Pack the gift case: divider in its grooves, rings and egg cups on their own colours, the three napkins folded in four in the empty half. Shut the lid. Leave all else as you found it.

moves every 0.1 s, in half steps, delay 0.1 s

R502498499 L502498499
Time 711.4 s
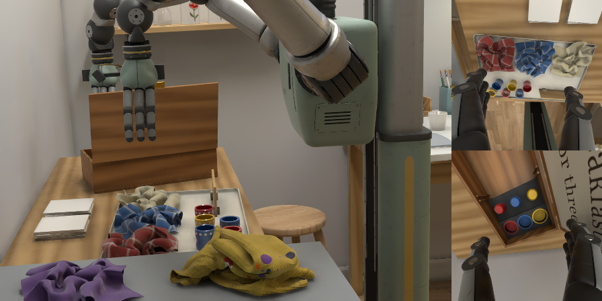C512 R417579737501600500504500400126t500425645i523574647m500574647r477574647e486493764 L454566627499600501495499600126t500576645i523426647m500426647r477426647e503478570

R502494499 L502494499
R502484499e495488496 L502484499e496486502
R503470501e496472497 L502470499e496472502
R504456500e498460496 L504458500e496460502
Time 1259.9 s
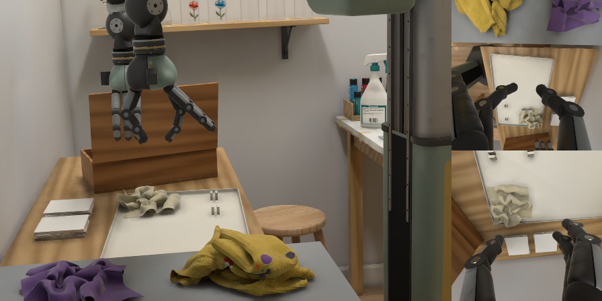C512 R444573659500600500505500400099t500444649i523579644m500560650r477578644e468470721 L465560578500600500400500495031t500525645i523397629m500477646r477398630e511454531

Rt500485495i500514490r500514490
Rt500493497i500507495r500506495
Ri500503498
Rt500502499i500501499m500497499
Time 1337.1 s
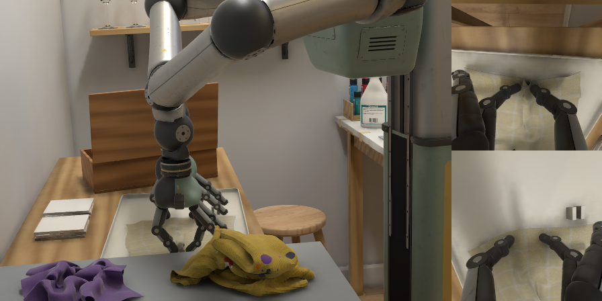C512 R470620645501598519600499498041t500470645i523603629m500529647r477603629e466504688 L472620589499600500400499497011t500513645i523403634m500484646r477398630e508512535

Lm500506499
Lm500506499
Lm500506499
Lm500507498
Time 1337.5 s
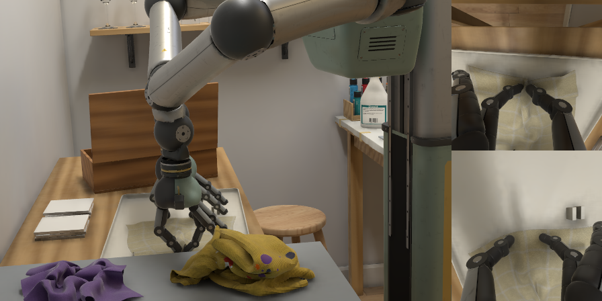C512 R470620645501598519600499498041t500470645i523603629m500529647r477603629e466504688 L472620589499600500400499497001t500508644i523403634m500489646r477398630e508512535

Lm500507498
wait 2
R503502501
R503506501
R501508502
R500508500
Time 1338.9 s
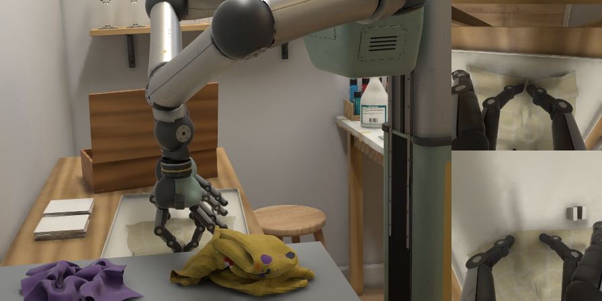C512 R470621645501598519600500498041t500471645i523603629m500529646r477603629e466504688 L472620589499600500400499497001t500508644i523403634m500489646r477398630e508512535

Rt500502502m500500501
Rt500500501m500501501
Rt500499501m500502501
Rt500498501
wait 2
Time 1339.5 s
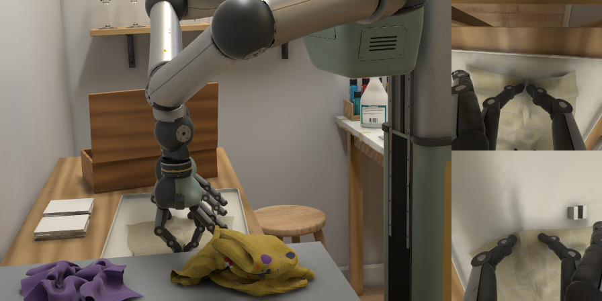C512 R470621644500598519600500498035t500474647i523603629m500527648r477603629e466504688 L472620589499600500400499497001t500508644i523403634m500490646r477398630e508512535

hold
R504504503
R504496503499498498500
R501494497492492498500
R501494493486486499500t500501500
R500496496t500501500
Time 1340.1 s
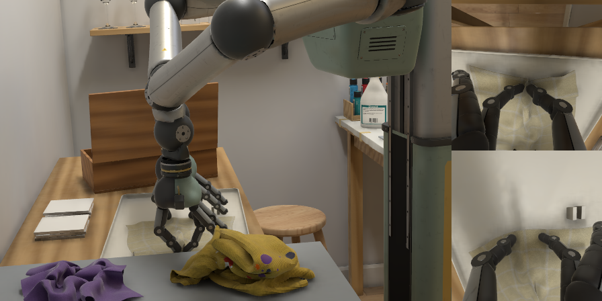C512 R470620644501599516600499501038t500473647i523603629m500528648r477603629e466503690 L472620589499600500400499497001t500508644i523403634m500490646r477398630e508512535

hold
hold
hold
hold
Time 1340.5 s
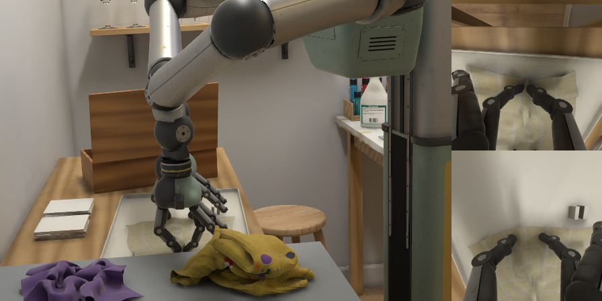C512 R470620643500599512600499504037t500473647i523603629m500528648r477603629e466503692 L472620589499600500400499497001t500508644i523403634m500490646r477398630e508512535

hold
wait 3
R501502497t500501497m500496498
R500504496t500497497m500499498
R501506497t500496498m500501499
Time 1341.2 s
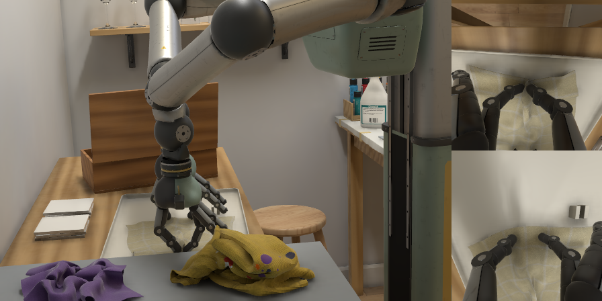C512 R470620643500599512600499504035t500474646i523603629m500527647r477603629e466503692 L472620589499600500400499497001t500508644i523403634m500490646r477398630e508512535

R502506499
R503506501m500502500
R503508501
Rm500502500
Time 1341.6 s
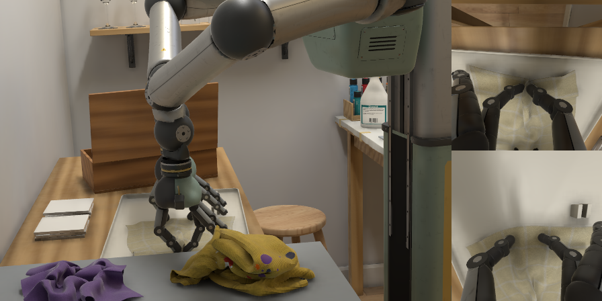C512 R470621642500599513600499504039t500471645i523603629m500527646r477603629e466504691 L472620589499600500400499497001t500508644i523403634m500490646r477398630e508512535

hold
Rt500499500m500503501
Rt500498500
hold
Rm500496501
Rt500505500
Rt500505502
Rm500496501
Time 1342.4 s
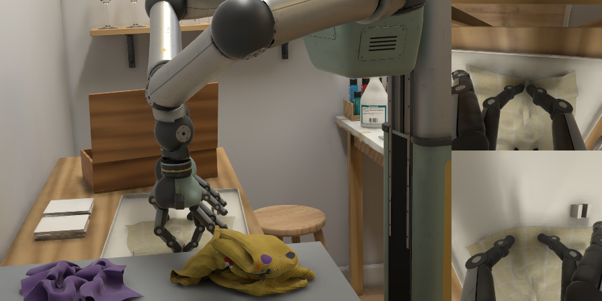C512 R470621642500599512600499504037t500470644i523603629m500525646r477603629e466504691 L472620589499600500400499497001t500508644i523403634m500490646r477398630e508512535

Rm500496501
Rm500495501
R504508503499498498500t500502501m500495500
Rm500494500
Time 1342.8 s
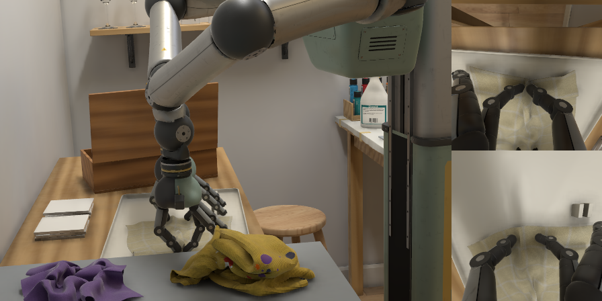C512 R470621642499599512600500504030t500473646i523603629m500521647r477603629e466504691 L472620589499600500400499497001t500508644i523403634m500490646r477398630e508512535

Rm500494500
Rm500494499
Rm500493499
Rm500493498
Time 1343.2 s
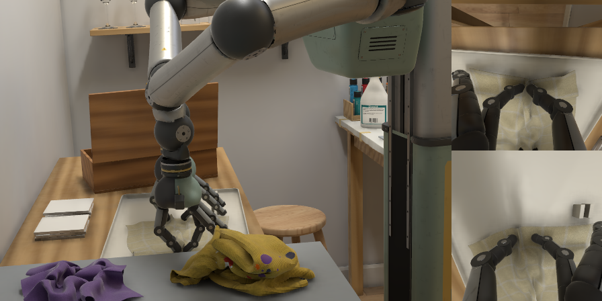C512 R469621642499599512600501505022t500474646i523603629m500515647r477603629e466503692 L472620589499600500400499497001t500508644i523403634m500490646r477398630e508512535

Rm500493499
Rm500494498
Rm500496499
hold
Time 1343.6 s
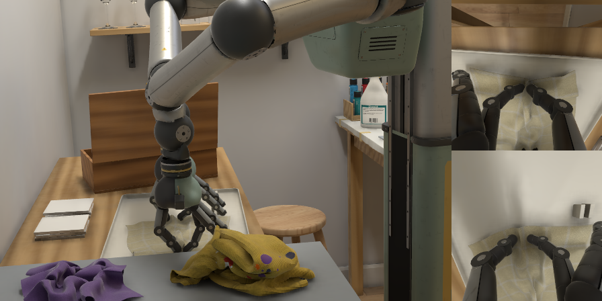C512 R469621642499599512600501505014t500475646i523603629m500507645r477603629e466503692 L472620589499600500400499497001t500508644i523403634m500490646r477398630e508512535

R505506502
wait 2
Rm500506501
Rm500505500
Rm500505500
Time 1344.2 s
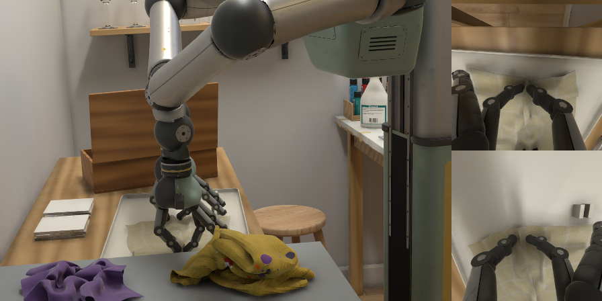C512 R469621642499599512600501505015t500474647i523603629m500507645r477603629e466503692 L472620589499600500400499497001t500508644i523403634m500490646r477398630e508512535

Rm500505500
Rm500506501
Rm500507501
Rm500507501
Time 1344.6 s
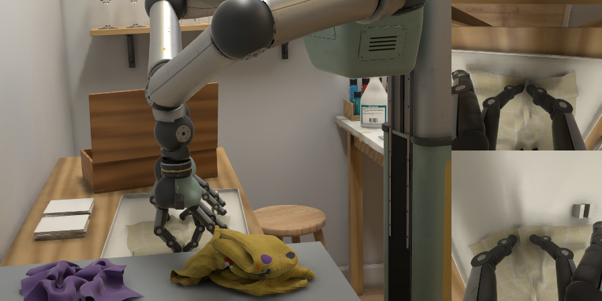C512 R469621642499599512600501505021t500474647i523603629m500513645r477603629e466503692 L472620589499600500400499497001t500508644i523403634m500490646r477398630e508512535

Rm500507501
Rm500507501
Rm500507501
Rm500507500
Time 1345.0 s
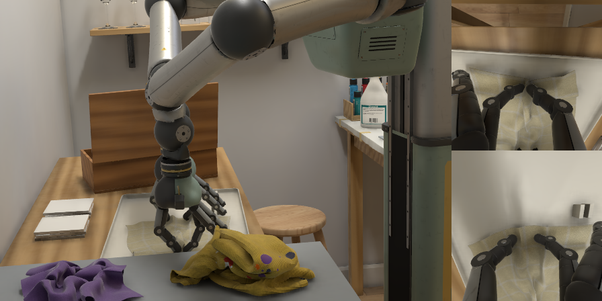C512 R469621642499599512600501505029t500474647i523603629m500521646r477603629e466503692 L472620589499600500400499497001t500508644i523403634m500490646r477398630e508512535

Rm500507500
Rm500507500
hold
hold
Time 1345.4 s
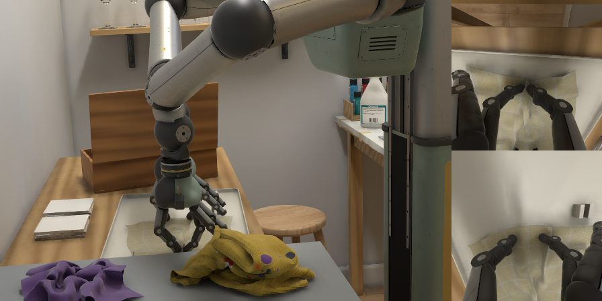C512 R469621642499599512600501505037t500474647i523603629m500529646r477603629e466503692 L472620589499600500400499497001t500508644i523403634m500490646r477398630e508512535

hold
hold
Rt500511498
Rt500511499
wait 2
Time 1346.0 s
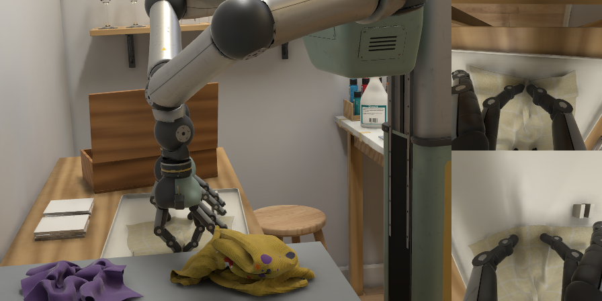C512 R469621642499599512600501505034t500479646i523603629m500531646r477603629e466503692 L472620589499600500400499497001t500508644i523403634m500490646r477398630e508512535

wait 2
Rt500504499
Rt500505499
Rt500506499
Rt500506499
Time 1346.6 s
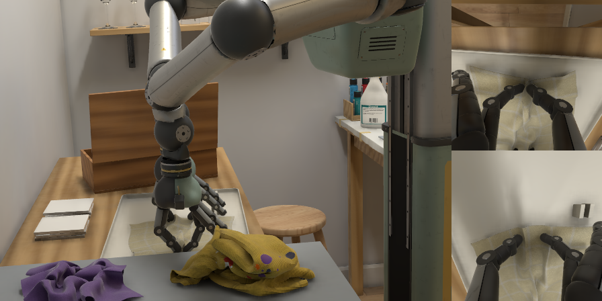C512 R469621642499599512600500505028t500485645i523603629m500530646r477603629e466504692 L472620589499600500400499497001t500508644i523403634m500490646r477398630e508512535

R505506502t500506499
Rt500506499
Rt500506499
Rt500506499
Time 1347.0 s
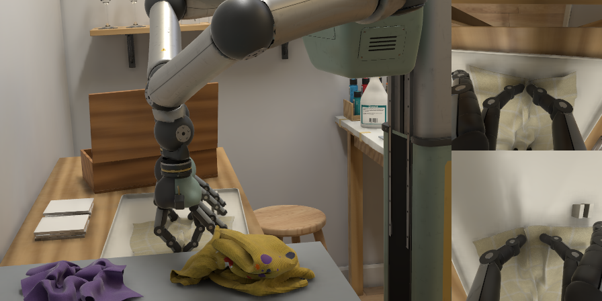C512 R470621642500599512600500505021t500491644i523603629m500529646r477603629e466504692 L472620589499600500400499497001t500508644i523403634m500490646r477398630e508512535

Rt500505499
Rt500504499
Rm500503501
Rm500496501
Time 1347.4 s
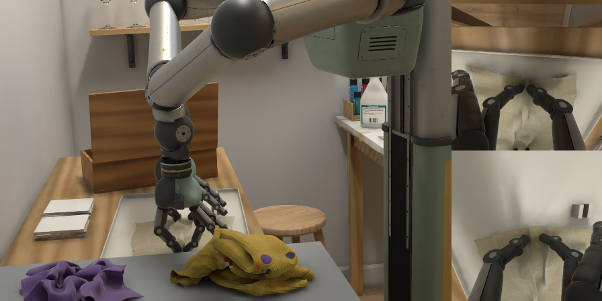C512 R470621642500599512600499505014t500497643i523603629m500529645r477603629e466504692 L472620589499600500400499497001t500508644i523403634m500490646r477398630e508512535

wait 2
Rm500496502
Rm500496501
Rm500496501
Rm500496501
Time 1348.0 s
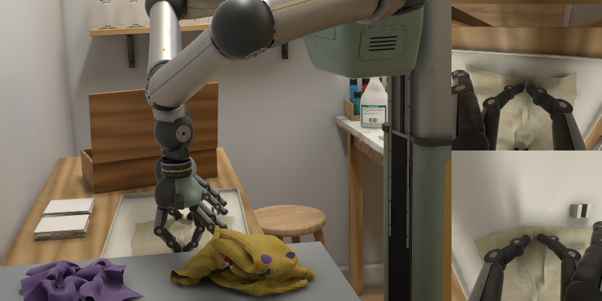C512 R470621642501599512600499505009t500498643i523603629m500524646r477603629e466504692 L472620589499600500400499497001t500508644i523403634m500490646r477398630e508512535

Rm500496501
hold
hold
hold
Rt500492502m500501501
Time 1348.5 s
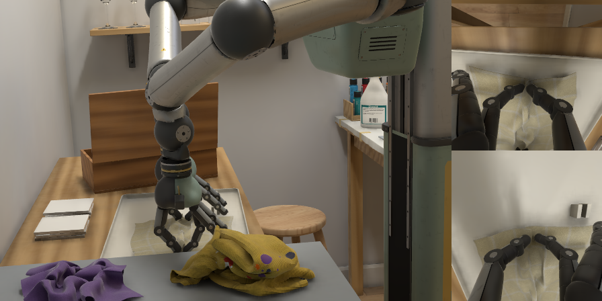C512 R470621642501599512600499505005t500498643i523603629m500521646r477603629e466504691 L472620589499600500400499497001t500508644i523403634m500490646r477398630e508512535

Rt500493500m500504501
Rt500493500m500507501
Rt500492501
Rt500490501m500508501
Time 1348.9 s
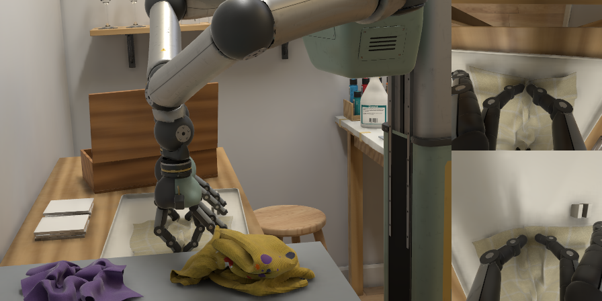C512 R470621642501599512600499505013t500492643i523603629m500522646r477603629e466504691 L472620589499600500400499497001t500508644i523403634m500490646r477398630e508512535

Rt500490502m500505501
Rt500490501m500502501
Rt500489501
Rt500489501
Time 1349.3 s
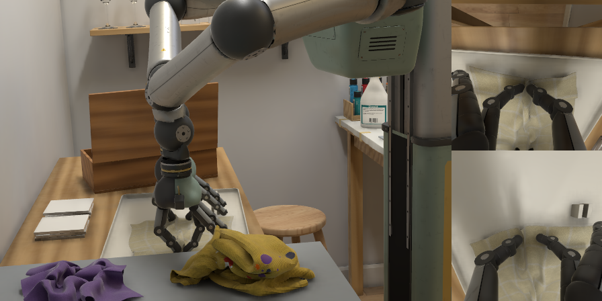C512 R470621642500599512600499505023t500483644i523603629m500523646r477603629e466504691 L472620589499600500400499497001t500508644i523403634m500490646r477398630e508512535

Rt500488501
Rt500487502m500501501
Rt500487502
hold
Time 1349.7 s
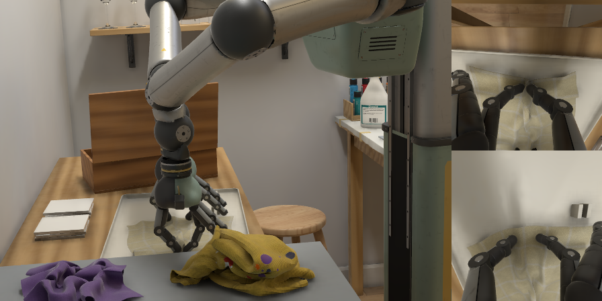C512 R470621642500599512600499505032t500473644i523603629m500523646r477603629e466504691 L472620589499600500400499497001t500508644i523403634m500490646r477398630e508512535

Rt500494502
Rt500500502
Rt500506502 L503502501
Rt500507501 L503496501
Rt500509500 L503490501
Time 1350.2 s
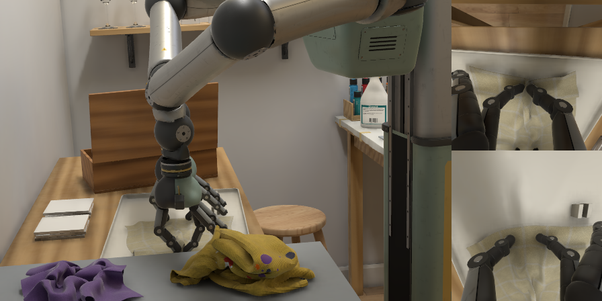C512 R470621642499599512600500505034t500472646i523603629m500523647r477603629e466504691 L472620589499600500400499497001t500508644i523403634m500490646r477398630e508512535

Rt500511498 L501482502
Rt500511497 L501476502
Rt500509496 L501472502498500501500
Rt500503497 L502468504
